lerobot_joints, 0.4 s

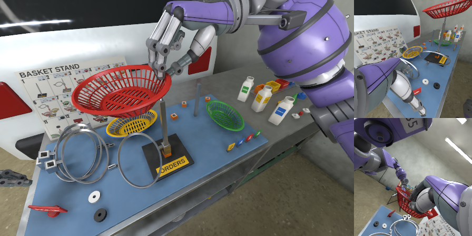R joints 100 43 -39 106 133 -74 -38, 401 -39 1171, -14 56 -82, -19 80 57, 0, tips 16 43 122, 23 57 125, 7 55 125, -10 43 56. L joints 83 116 -75 124 142 -41 -31, 315 331 948, -17 -47 -87, -94 35 0, 96, tips 15 12 123, 21 -106 124, 4 -106 125, -13 -107 122. Torso joints 390. Base. Head -11 44. Camera 180 -16 1273, 71 -14 -69, -19 -98 0
{"right_j1.pos": 99.6, "right_j2.pos": 43.1, "right_j3.pos": -38.9, "right_j4.pos": 105.9, "right_j5.pos": 133.4, "right_j6.pos": -73.6, "right_j7.pos": -37.5, "right_grip.pos": 0, "right_thumb_x.pos": 15.7, "right_thumb_y.pos": 42.7, "right_thumb_z.pos": 122.5, "right_index_x.pos": 23.1, "right_index_y.pos": 56.7, "right_index_z.pos": 124.6, "right_middle_x.pos": 6.9, "right_middle_y.pos": 55.1, "right_middle_z.pos": 124.7, "right_ring_x.pos": -9.9, "right_ring_y.pos": 43.3, "right_ring_z.pos": 55.6, "left_j1.pos": 83.2, "left_j2.pos": 115.9, "left_j3.pos": -75.0, "left_j4.pos": 124.1, "left_j5.pos": 142.0, "left_j6.pos": -41.2, "left_j7.pos": -31.4, "left_grip.pos": 100, "left_thumb_x.pos": 15.1, "left_thumb_y.pos": 12.0, "left_thumb_z.pos": 123.1, "left_index_x.pos": 21.1, "left_index_y.pos": -105.7, "left_index_z.pos": 124.2, "left_middle_x.pos": 4.0, "left_middle_y.pos": -106.2, "left_middle_z.pos": 125.3, "left_ring_x.pos": -12.5, "left_ring_y.pos": -106.9, "left_ring_z.pos": 121.5, "t1.pos": 389.7, "forward.pos": 0.0, "left.pos": 0.0, "turn_left.pos": 0.0, "pan.pos": -11.2, "tilt.pos": 43.6}

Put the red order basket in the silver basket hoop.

{"right_j1.pos": 95.0, "right_j2.pos": 39.7, "right_j3.pos": -44.5, "right_j4.pos": 111.3, "right_j5.pos": 126.1, "right_j6.pos": -66.6, "right_j7.pos": -38.7, "right_grip.pos": 0, "right_thumb_x.pos": 15.0, "right_thumb_y.pos": 63.1, "right_thumb_z.pos": 112.7, "right_index_x.pos": 20.5, "right_index_y.pos": 42.6, "right_index_z.pos": 118.8, "right_middle_x.pos": 4.7, "right_middle_y.pos": 40.2, "right_middle_z.pos": 115.8, "right_ring_x.pos": -9.9, "right_ring_y.pos": 42.9, "right_ring_z.pos": 55.9, "left_j1.pos": 83.3, "left_j2.pos": 116.0, "left_j3.pos": -75.0, "left_j4.pos": 124.2, "left_j5.pos": 142.1, "left_j6.pos": -41.2, "left_j7.pos": -31.4, "left_grip.pos": 100, "left_thumb_x.pos": 15.1, "left_thumb_y.pos": 12.0, "left_thumb_z.pos": 123.1, "left_index_x.pos": 21.1, "left_index_y.pos": -105.7, "left_index_z.pos": 124.2, "left_middle_x.pos": 4.0, "left_middle_y.pos": -106.2, "left_middle_z.pos": 125.3, "left_ring_x.pos": -12.5, "left_ring_y.pos": -106.9, "left_ring_z.pos": 121.5, "t1.pos": 389.5, "forward.pos": -0.1, "left.pos": 0.1, "turn_left.pos": 0.0, "pan.pos": -11.2, "tilt.pos": 43.6}
